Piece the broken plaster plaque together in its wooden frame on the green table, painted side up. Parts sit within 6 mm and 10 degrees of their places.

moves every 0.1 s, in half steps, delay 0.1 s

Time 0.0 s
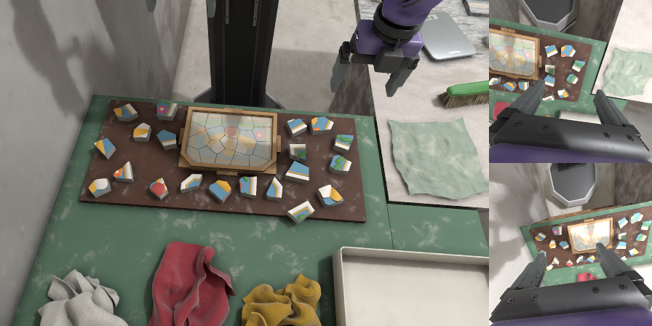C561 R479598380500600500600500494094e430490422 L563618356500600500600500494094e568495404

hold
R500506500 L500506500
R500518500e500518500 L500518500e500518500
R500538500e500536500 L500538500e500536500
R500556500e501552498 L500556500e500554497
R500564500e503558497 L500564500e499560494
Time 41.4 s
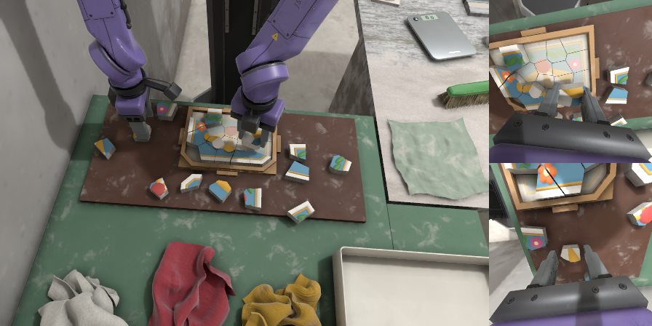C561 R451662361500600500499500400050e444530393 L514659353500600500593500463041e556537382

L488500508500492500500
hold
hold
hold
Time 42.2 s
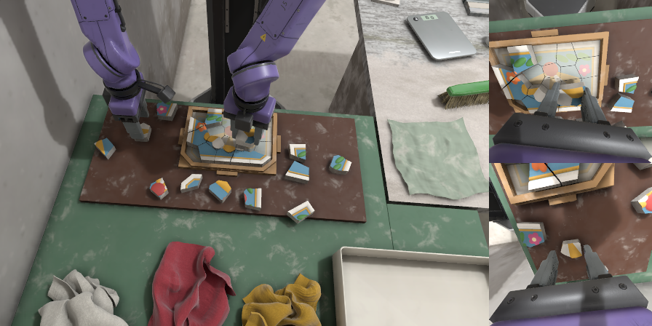C561 R449664362500600500495500400050e443531392 L511662355501600500595500468041e551538382

R500524500 L498532496e497526487
R500514500 L500520497499500502500e496516492
L500508497e498508496
R500502500498502499481 L500504500499500502510e498502499
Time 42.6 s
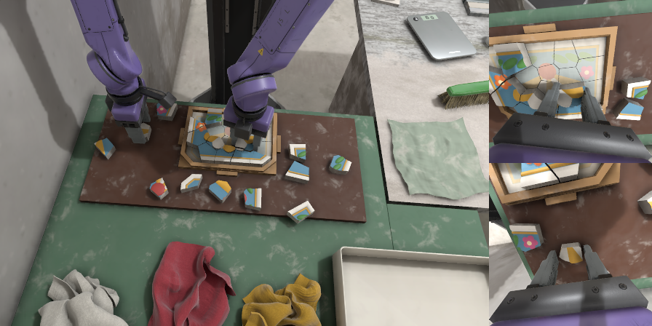C561 R449668362500600500495500400050e444534390 L511668354500600500595500468041e550543380

L500500500500500500506
L500500500
R500500500500500500500
R500498500 L500498500
R500480500 L500484500
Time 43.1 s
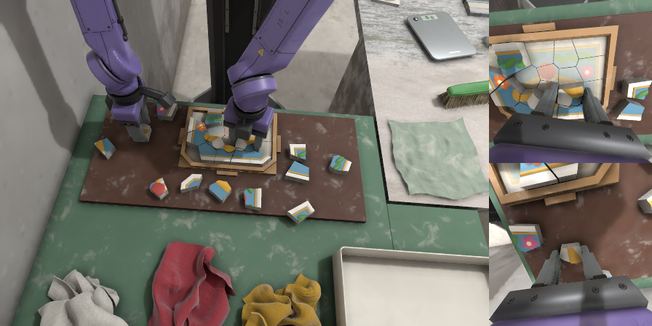C561 R449668362500600500495500400041e443534389 L511668354500600500595500468047e550543380

R503462500500498500500 L503468500
R516448500500488500500 L509462495500502500500
R534450499500474500500 L520466488500504500500
R565462494500452500500 L538478479502508501500
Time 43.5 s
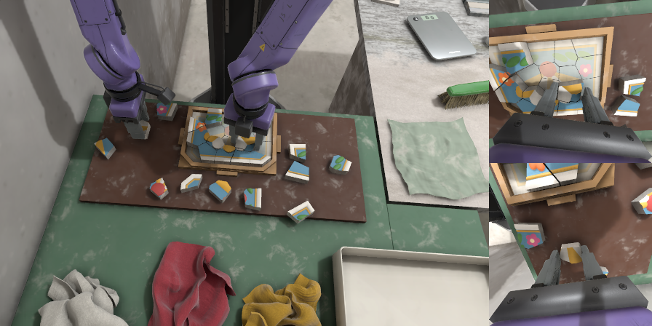C561 R449664362500600500496500400041e443531392 L512664354500600500595500468047e551540381

R593476488500430500500e531494507 L556488466502512501512
R624488485500408500500e539508496 L574496454500516500500
R643496483500394500500e543520489 L584502448500520500500
R653498483500386500500e547528484 L592504444500520500500
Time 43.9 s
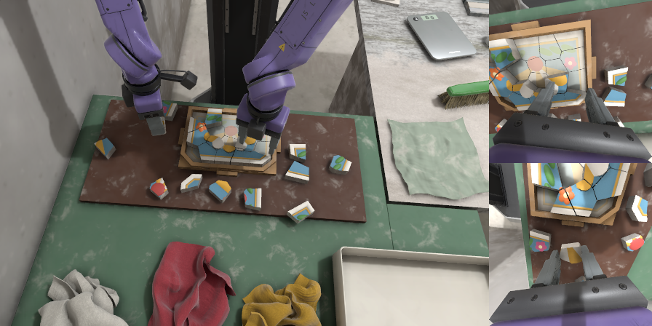C561 R462659360500600500530500405041e448528394 L519661349500600500593500463059e560539380

R653500483500384500500e544536481 L592504444500520500500
R644500486500392500500e538540479 L586504449500520500500
R625500486498406499500 L574502454498518499500
R593498491500432497500 L556502466
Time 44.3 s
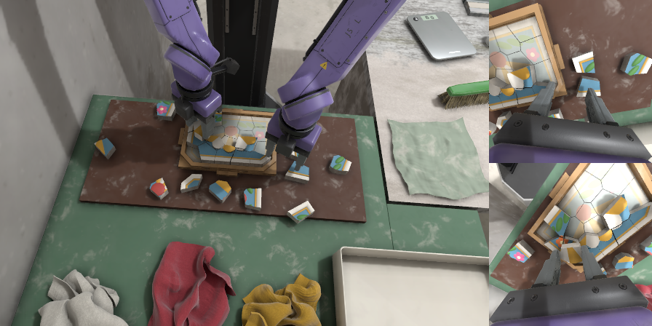C561 R487659358499600500582501442041e456533391 L534662340499600500588501452059e572543378

R560498493500456497500 L536502478498508499500
R531498497501476498500 L519500490
L507500495500502500500
hold
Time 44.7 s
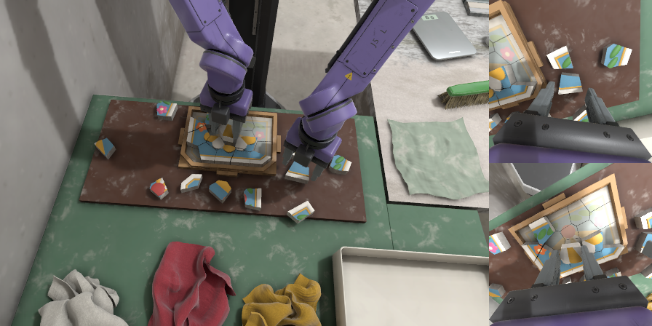C561 R500659357500600500596500471041e459538389 L542662336500600500585500447059e578544378

L500500500
hold
hold
R499512502 L500512500
R500524500 L500524500
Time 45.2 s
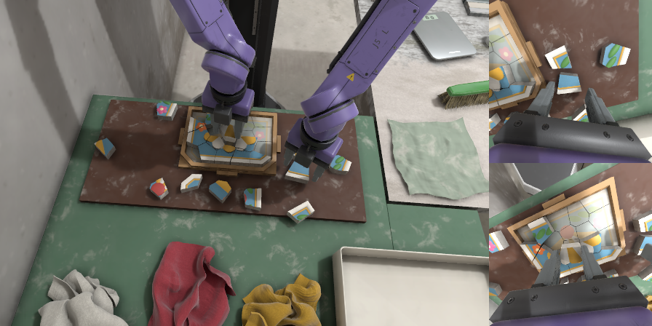C561 R500659357500600500596500473041e459538389 L542662336500600500585500447059e578545378

R500530500 L500532500
R501526496497500500500 L500532500
R499518494 L500524500
R499510494
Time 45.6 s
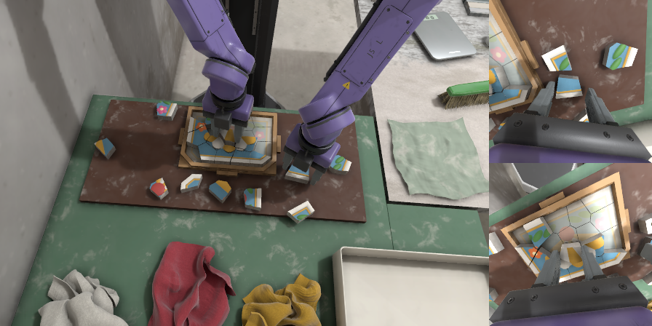C561 R500663356500600500596500473041e460541388 L542667335500600500585500447059e577547377

L499506502
R501502498500500500510 L500502500500500500481
R501502498500500500506
hold
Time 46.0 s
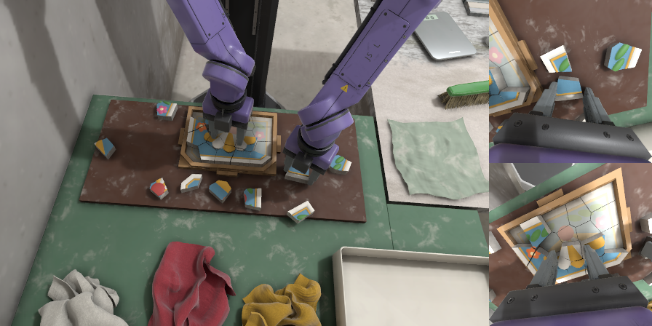C561 R500664356500600499596500473047e461542388 L542668336500600500585500447050e577549376

R500500500
R500498500 L500498500
R500490500 L500480500
R498484499 L499462502500498500500
R489482494500506500500 L493448505500488500500
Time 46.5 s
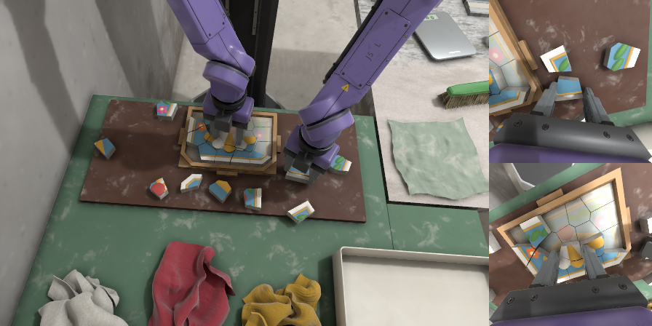C561 R500663356500600499596500473047e461542388 L542667335500600500585500447050e577548376

R480488486500512500500 L490448510500474500500
R462494471500522500500 L480460518500450500500e479460516
R446498456500530500500 L473476524500428500500e460464514
R429500442500540500500 L465488533501406498500e439466515
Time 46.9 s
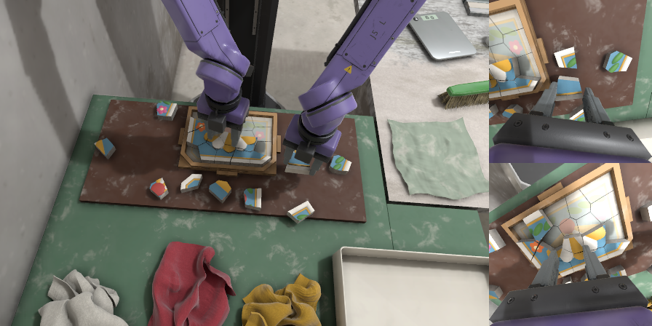C561 R497661353500600499594500466047e459540388 L540659337500600500593500462050e576541379

R419500431500546500500 L458494538501390498500e424466518
R410502427500550500500 L455498543501382498500
R407502424500550500500 L452498543500378500500
R407504424500550500500 L453500542500378500500
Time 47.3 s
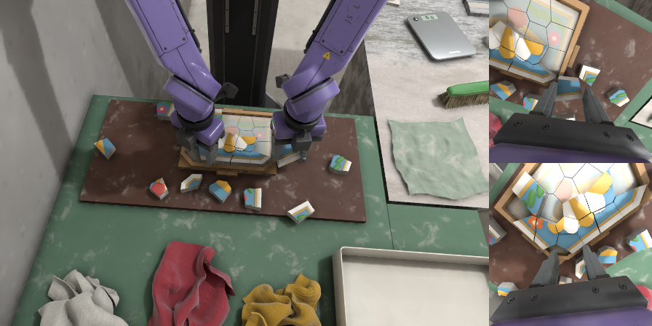C561 R482662340500600500580500440047e450543385 L532658344500600500595500531050e561535383

R410504427500550500500 L456500541500378500500
R416502432500546500500 L460500537500388500500
R429502442500540500500e465530489 L465500533500402500500
R447500457499530502500 L474500525500428500500
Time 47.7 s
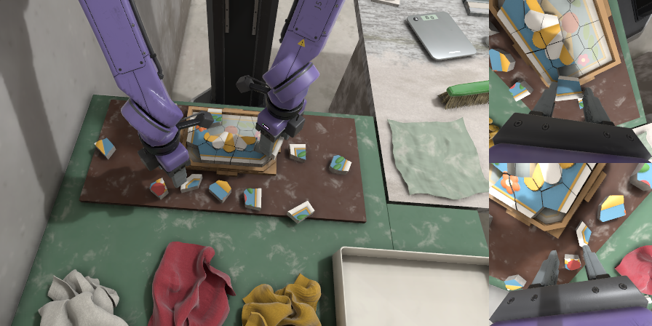C561 R470662329500600500563500423047e445547383 L526659350500600500562500578050e550532386

R463502472499520502500 L483500517500452500500
R481500485 L492500509500474500500
R492500494500504500500 L496500505
hold
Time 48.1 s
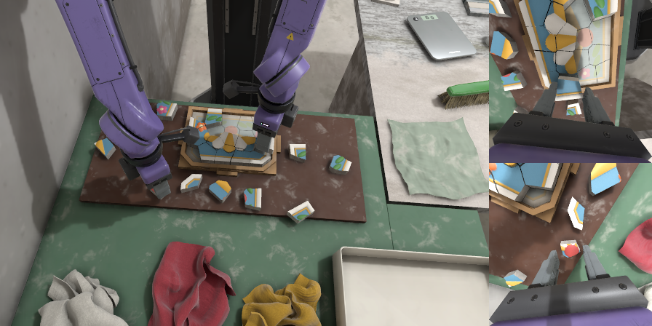C561 R464662325500600500554500416047e442550382 L523659353500600500539500592050e543531389

hold
hold
hold
R500512500 L500512500
R502526501 L500524500
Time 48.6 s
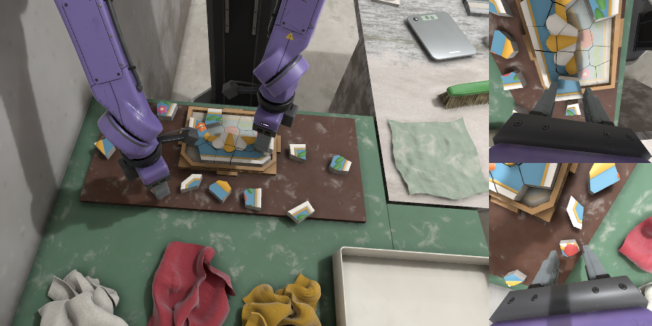C561 R464663324500600500554500416047e442551382 L523659353500600500538500593050e543531390

R502534501 L501530498
R500532500 L500526497
R500522500 L498518499
R500514500 L498510499
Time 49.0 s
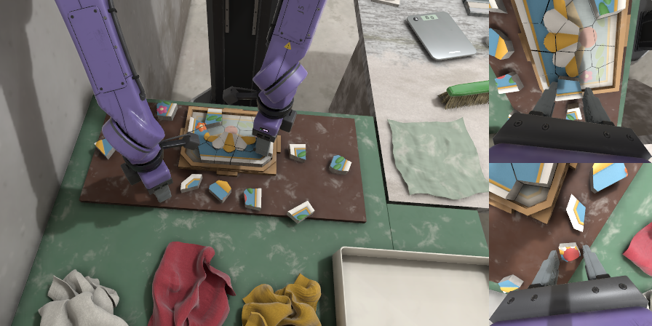C561 R464667324500600500554500416047e443554381 L523663352500600500538500593050e542534388

hold
R500504500500500500480 L500502500499500502510
R500500500 L500502500500500500506
hold
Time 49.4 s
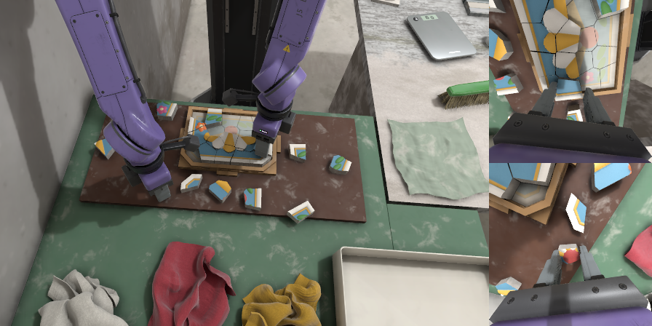C561 R464669324500600500554500416036e443555381 L523664352500600500538500593060e542535387

hold
R500496500 L500498500
R500480500 L500490500
R502460501500498500500 L500482500500502500500
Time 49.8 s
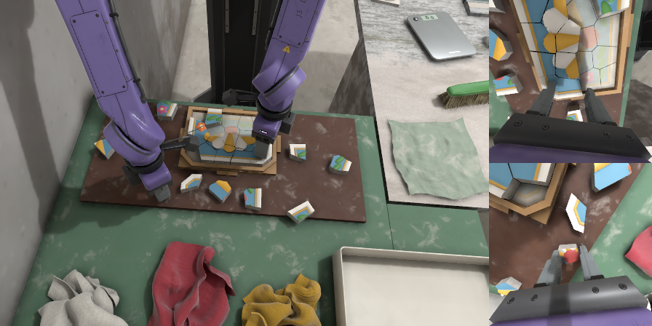C561 R464668324500600500554500416036e443555381 L523664352500600500538500593056e542535387

R506448505500486500500 L503480497500508500500
R511448512500470500500 L506486492500516500500
R519462521500444500500 L510492482500530500500e531500487
R527476527500420500500 L514496473500544500481e541508479
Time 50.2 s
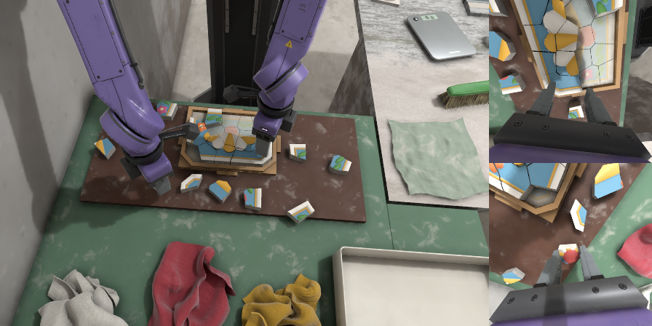C561 R465661325500600500562500421036e442550383 L523661351500600500543500590056e543534388

R538488536500394500500 L520500462499558502500e547512474
R543496543500378500500e473494504 L524500458500568500500e550516474
R547498546500368500500e472500503 L525502453500574500500e552520471
R549498548500364500500e473504501 L525500453500576500500e554524472
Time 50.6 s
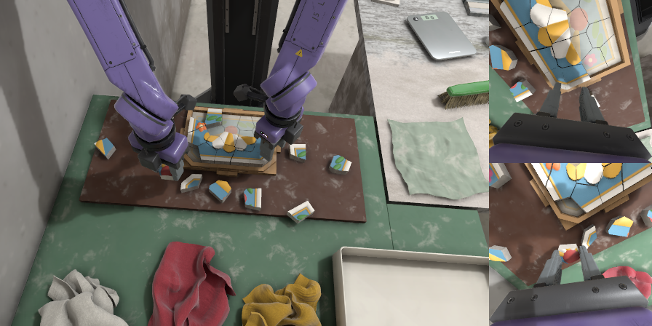C561 R470659331500600500595500469036e439546384 L526661346500600500570500572037e550535384

R549498548500362500500e476506501 L525502453500576500500
R549500548500362500500e477512499 L525502453500576500500
R549500548500362500500 L526502452500576500500
R548500549500362500500 L528500453500576500500
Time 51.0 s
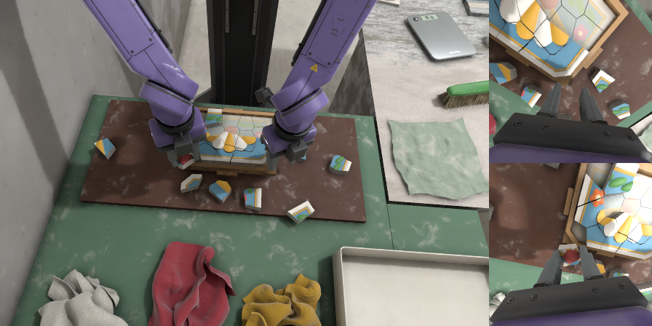C561 R478659339500600500589500545036e435547384 L531662338500600500593500536037e559539380

R549500548501362498500e483520496 L526500452499574502500
R549500548500362500500e484524495 L527502455499574502500
R549500548500362500500e487528494 L525502453500576500500
R547500546500362500500e489528494 L525502453500576500500
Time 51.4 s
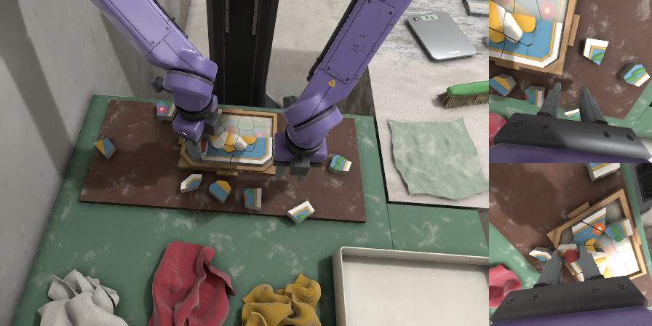C561 R486659347500600500531500595036e432550383 L535662330500600500600500494037e568545377

R548500549500362500500e495528493 L525500453500576500500
R547498546500362500500e498528493 L525500453500576500500
R548498549500362500500e501528493 L525502453500576500500
R547498546500364500500e504530493 L525502453497574500500
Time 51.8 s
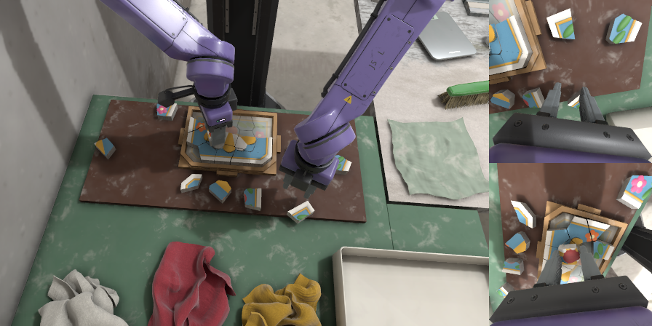C561 R495659356500600500446500584036e431556382 L540662322500600501585501447037e576553375

R544500544500374500500e506528492 L524502458497568500500
R539500537500390500500e508524494 L522502464499560502500
R528500528500420500500e507518495 L514500473500544500500
R518500520501446498500 L510500482500530500500
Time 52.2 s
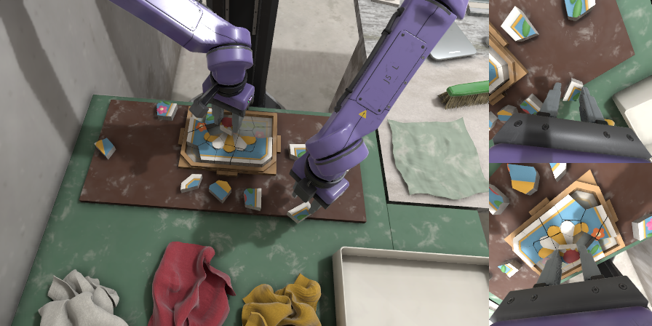C561 R501659362500600500408500539036e432559381 L543662316500600500563500423037e579558374

R510500510501472498500
L501500496
R502500501500496500500
hold
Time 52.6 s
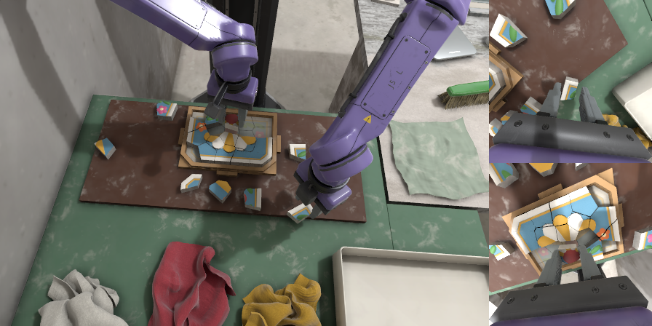C561 R502659364500600501403500523036e432561381 L544662314500600500556500417037e580560374

hold
hold
R499512502
R499524502
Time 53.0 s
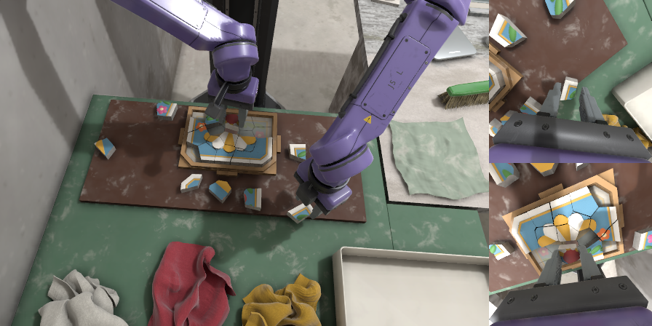C561 R503659364500600501402500522036e432561381 L544662314500600500556500417037e580560374

R500530500
R500524497
R500516497
R498510496
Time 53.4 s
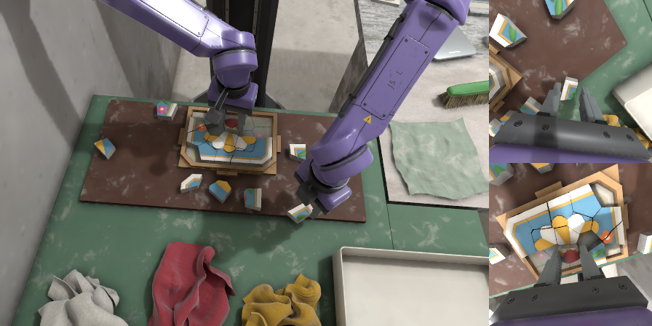C561 R503663364500600501403500522036e434563380 L544662314500600500556500417037e580560374

hold
R498502499498500499510
R500500500500500500506
hold
